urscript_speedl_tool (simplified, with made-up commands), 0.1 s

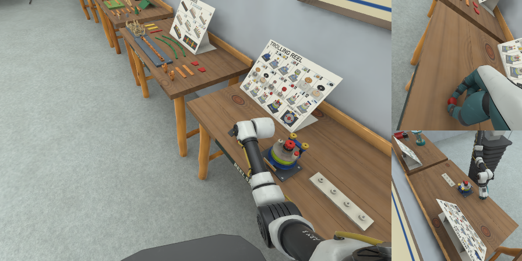R 201 689 538, 0 100 0, -17 0 99, 3, tips 15 34 124, 16 60 125, 7 44 67, -10 40 59, -21 40 54. Base. Camera 1554, 0 76 65, 100 0 0

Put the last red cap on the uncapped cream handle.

speedl(in_tool([0.000, 0.001, -0.019, 0.00, 0.00, 0.00]), a=5)
rq_move(255)
set_thumb([0.000, 0.000, 0.000])
set_index([0.000, 0.000, 0.000])
set_middle([0.000, 0.001, -0.013])
set_ring([0.000, 0.009, -0.003])
set_little([-0.001, 0.002, -0.011])
set_base([0.000, 0.000, 0.00])
